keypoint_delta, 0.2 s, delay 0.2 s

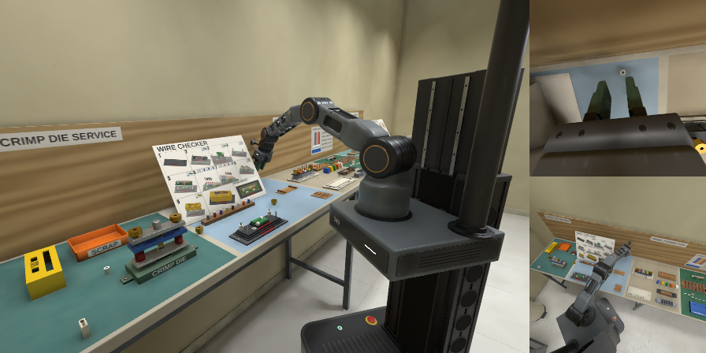R -43 280 1239, -34 90 27, 63 0 78, 26. Base. Camera 366, -1 26 97, 100 3 0

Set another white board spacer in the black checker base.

R494520511499499507502499504
